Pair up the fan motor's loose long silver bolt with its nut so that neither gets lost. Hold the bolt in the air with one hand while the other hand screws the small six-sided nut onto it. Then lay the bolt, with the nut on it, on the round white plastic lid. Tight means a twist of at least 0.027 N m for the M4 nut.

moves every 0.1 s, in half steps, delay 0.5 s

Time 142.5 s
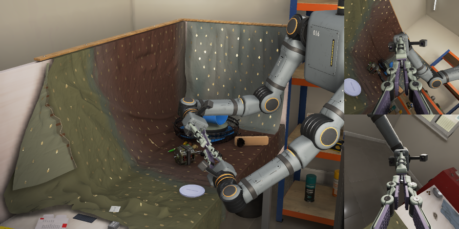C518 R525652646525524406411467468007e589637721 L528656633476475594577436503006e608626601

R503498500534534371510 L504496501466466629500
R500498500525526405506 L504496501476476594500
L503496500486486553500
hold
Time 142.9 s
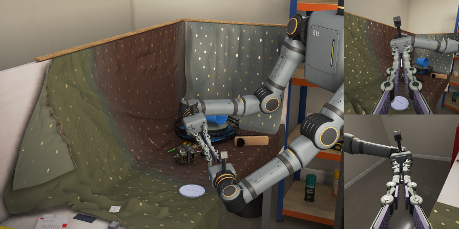C518 R525652646524525406411544489007e590637721 L528656633476475594596510527006e608626601

R503498500
hold
R504498501500500500500
hold
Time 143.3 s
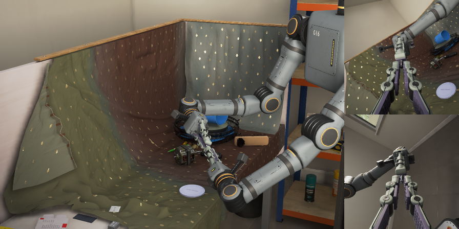C518 R525652646524524406458590512015e590637721 L529656633476476594563570534006e608626601

hold
hold
hold
R503498500489488542500 L504498501511512458500
R503498500478476585500 L504498501523522416500
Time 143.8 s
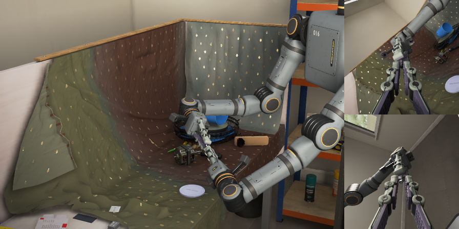C518 R525652646524524406462591514013e590637722 L528656633475476594559573534006e608626601

R503498500470468622500 L504496501532532380500
R503498500465464633500 L504496501535534369500
R503498500464464638500 L504496501536536365500
R503498500464464638500 L504496501536536365500
R502498501464464638500 L504496501537536363500
R502498501466464636500 L504496501534536364500
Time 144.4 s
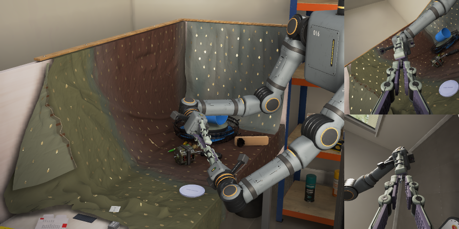C518 R525652646524524406439579505013e590637721 L528656633475476594578553534006e608626601

R502498501466464636500 L504496501534536364500
R503498500466462636500 L504496501536536365500
R503498500464462638500 L504496501537536363500
R503498500464462638500 L504496501537536363500
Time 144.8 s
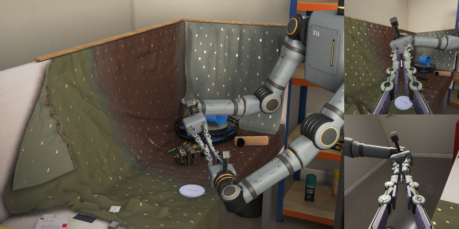C518 R525653646524525406403513478013e590637721 L528656633476475594596477519006e607625601

R503498500463464637500 L504496501537536363500
R503498500464464635500 L504496501534536364500
R503498500464464635500 L504496501534536364500
R503496500464464638500 L504496501536536365500
